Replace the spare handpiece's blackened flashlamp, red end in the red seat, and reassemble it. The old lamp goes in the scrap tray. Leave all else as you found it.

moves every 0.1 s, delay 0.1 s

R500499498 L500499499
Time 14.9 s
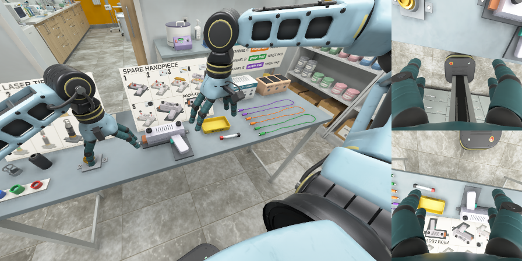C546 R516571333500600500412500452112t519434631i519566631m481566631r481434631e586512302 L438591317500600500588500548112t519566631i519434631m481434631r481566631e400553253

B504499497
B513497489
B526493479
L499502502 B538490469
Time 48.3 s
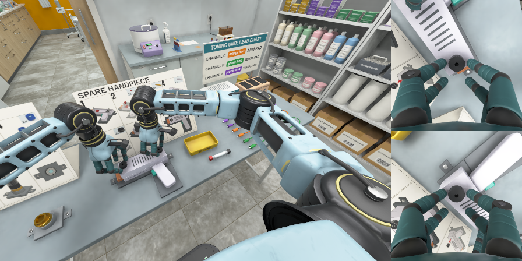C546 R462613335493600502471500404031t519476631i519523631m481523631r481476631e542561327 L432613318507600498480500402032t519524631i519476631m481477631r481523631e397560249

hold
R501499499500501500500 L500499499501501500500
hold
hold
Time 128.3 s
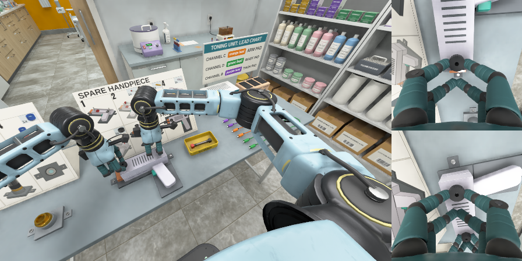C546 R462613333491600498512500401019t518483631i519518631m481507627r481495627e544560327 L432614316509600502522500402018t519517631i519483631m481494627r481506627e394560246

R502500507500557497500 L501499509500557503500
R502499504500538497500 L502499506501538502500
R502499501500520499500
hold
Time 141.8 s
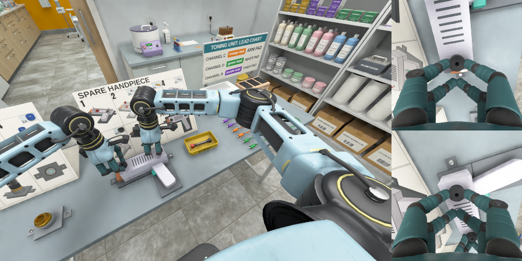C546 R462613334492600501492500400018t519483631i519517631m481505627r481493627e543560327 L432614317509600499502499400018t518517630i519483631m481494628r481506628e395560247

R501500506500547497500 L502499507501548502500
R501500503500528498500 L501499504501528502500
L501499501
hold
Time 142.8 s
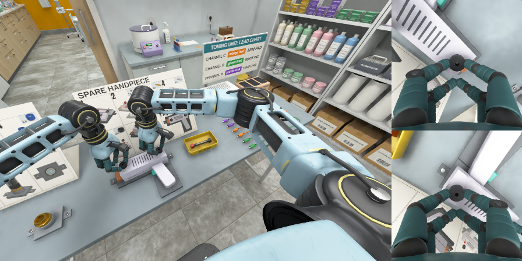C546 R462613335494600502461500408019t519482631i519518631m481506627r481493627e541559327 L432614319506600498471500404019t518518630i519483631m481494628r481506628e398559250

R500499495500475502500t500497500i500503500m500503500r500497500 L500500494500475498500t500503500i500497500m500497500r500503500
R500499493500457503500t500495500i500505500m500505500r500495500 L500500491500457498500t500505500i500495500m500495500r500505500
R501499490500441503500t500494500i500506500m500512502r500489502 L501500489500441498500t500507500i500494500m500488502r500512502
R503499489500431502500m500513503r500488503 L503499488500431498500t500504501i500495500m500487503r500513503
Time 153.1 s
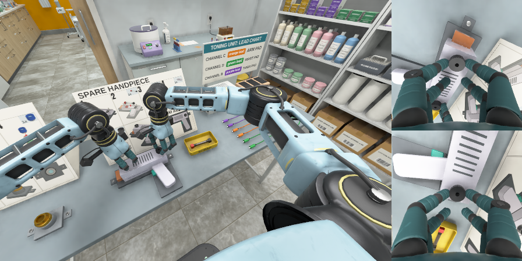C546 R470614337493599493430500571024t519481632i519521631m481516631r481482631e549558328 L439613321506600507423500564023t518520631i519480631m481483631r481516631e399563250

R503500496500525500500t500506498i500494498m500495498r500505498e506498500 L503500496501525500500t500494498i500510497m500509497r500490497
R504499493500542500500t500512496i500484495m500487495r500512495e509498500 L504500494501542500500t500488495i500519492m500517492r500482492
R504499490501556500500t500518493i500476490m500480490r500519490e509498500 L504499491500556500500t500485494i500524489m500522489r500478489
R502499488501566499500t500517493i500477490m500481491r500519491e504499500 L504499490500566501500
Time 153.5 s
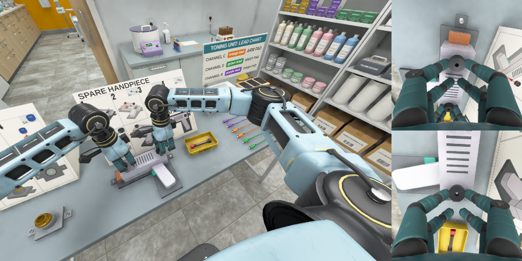C546 R471615335491600496463500593019t519483631i519518630m481506627r481492627e552559328 L440614319508600505454500589019t518518630i519483630m481493627r481504627e398563250

R500498487500570497500t500517493i500477490r500513494e498499500 L502499489500569502500t500485495i500523490m500513494
R498498487499571496500e491499500 L500499488500571503500t500485494
R496498488498571495500e484498500 L498500488501571504500
R493498490497571495500 L496500489502571505500
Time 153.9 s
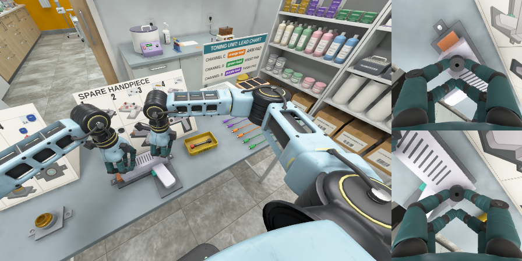C546 R471615331494600502542501591018t519483631i519518630m481505627r481494627e550558328 L441614315506600498533499594018t519518630i519483630m481493627r481504627e399562250

R492498491496571495500 L494500489504570505500
R490498493495571496500 L493500491505570505500
R490498495494570497500 L491500492506570504500
R489498498494570498500 L490500494506570502500
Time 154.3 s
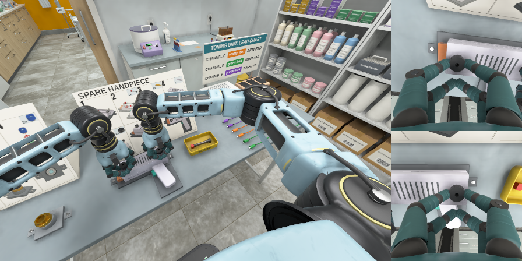C546 R468614329500600498595500531018t519483631i519518630m481505627r481494627e544558327 L438614313500600501592499540018t519518630i519483630m481493627r481504627e396560248

R490498500494571500500 L489500496506570501500
R490498502495571501500 L489500499505571500500
R491498504496570502500 L489500501505570499500
R493499505498564501500 L490500503503564498500
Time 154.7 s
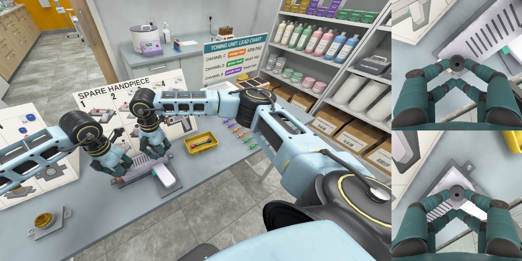C546 R464614329496600493587500451018t518483631i519518630m481505627r481494627e543560327 L435615313503600507592500460018t519517630i519483630m481493627r481504627e393560244

R495499505499555501500 L492499503502554498500
R497499503500536501500 L496499503502536499500
L498499502501519500500
R500499499500506500500 L500499500
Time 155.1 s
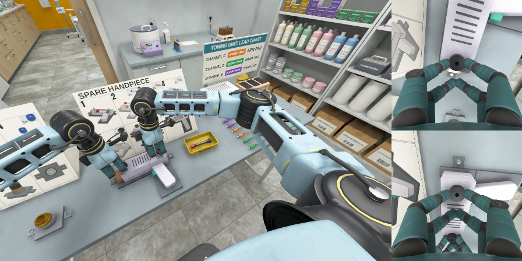C546 R463614331492600495554500416018t518484631i519518630m481505627r481494627e543561327 L433615314508600506562500421018t520518630i519483630m481493627r481504627e392560243

hold
R501499499500501500500
hold
Rt501509497i499488496m500494497r500506497 Lt499492498i501512496m500507497r500493497
R501498499t500501500i500501500m500499500r500499500 L501498499t501500500i500501500m500499500r500499500
R501497499t500498500i500502500m500502500r500498500 L501497499t500502500i500498500m500498500r500502500
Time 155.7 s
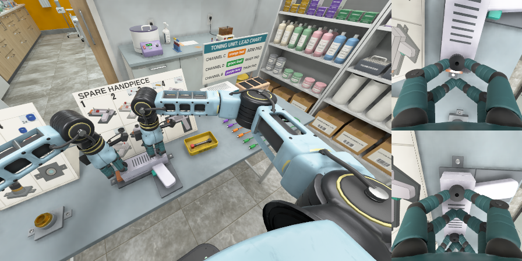C546 R463614331492600495553500415021t518482631i519519631m481505627r481492627e544561327 L433615314508600506561500421021t520519631i519482631m481492628r481505627e393560243

R501496499t500496500i500504500m500504500r500496500 L501496499t500504500i500496500m500496500r500504500
R505492498t500489500i500510500m500515502r500487502 L500492496t499511500i500490500m500486502r500516502
R511485498501500498500t501476499i500523500m500529503r500473503 L498486491499501501500t499524500i500476499m500472503r500530503
R525479497503500495500t501478500m500531504r500470503 L494479481497500503500t499521500i500478500m500470503r500532503
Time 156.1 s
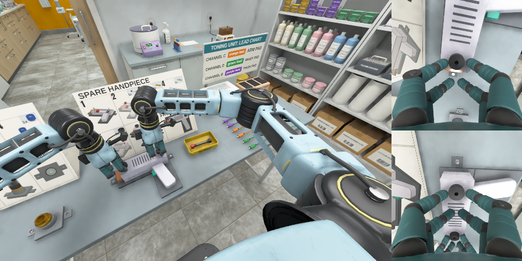C546 R464612331492600495553500415040t518472631i519528631m481517629r481482629e545560327 L433613313507600506561500421040t519529631i519473631m481481629r481517629e392559242

R541475496504500493500m500525502r500476502 L490473469495500506500t499514500r500525502
R556474496504500493500i500507500 L486470458494500507500m500487500
R566474496503500495500t500499500m500507500r500493500e554484499 L482470448t500501500m500494500r500507500
R570475496 L481473445i500499500
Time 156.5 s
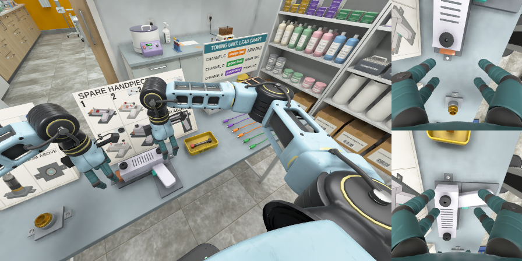C546 R480603330498600500553501415070t519457631i519543631m481541631r481459631e557555327 L428603301501600501561500421070t519543631i519457631m481459631r481541631e387554236

R568477496m500502500 L481476446m500498500
R559481496499500498500 L484481454
R546486497 L487486465
R530492498 L491492477
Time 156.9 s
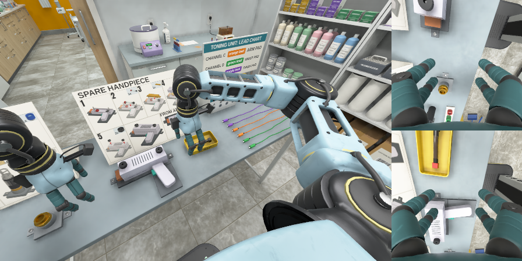C546 R501595329499600501552501415070t519457631i519543631m481542631r481458631e576551324 L421595285500600501561500421070t519543631i519457631m481457631r481543631e381552222

R516496499 L495496488
hold
L500499498
hold
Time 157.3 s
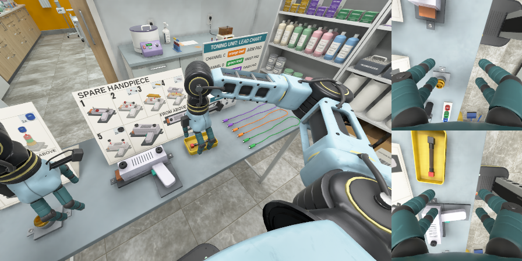C546 R504595329500600500553500415070t519457631i519543631m481542631r481458631e579551322 L421595283500600500561500421070t519543631i519457631m481457631r481543631e380551219

hold
hold
hold
hold
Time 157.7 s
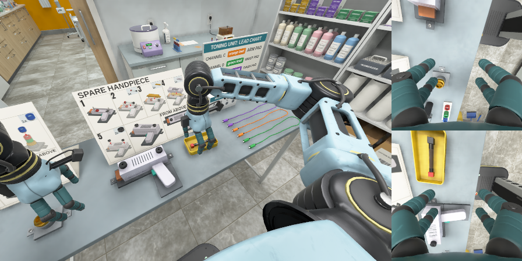C546 R504595329500600500553500415070t519457631i519543631m481542631r481458631e579551322 L421595283500600500561499421070t519543631i519457631m481457631r481543631e380551219

hold
hold
hold
hold
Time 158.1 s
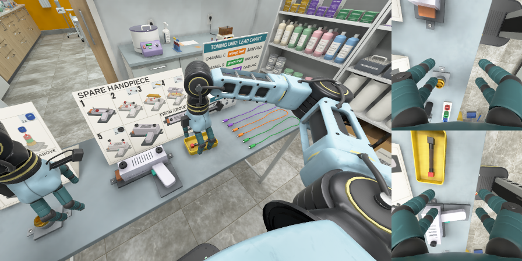C546 R504595329500600500553500415070t519457631i519543631m481542631r481458631e579551322 L421595283500600500561499421070t519543631i519457631m481457631r481543631e380551219

done
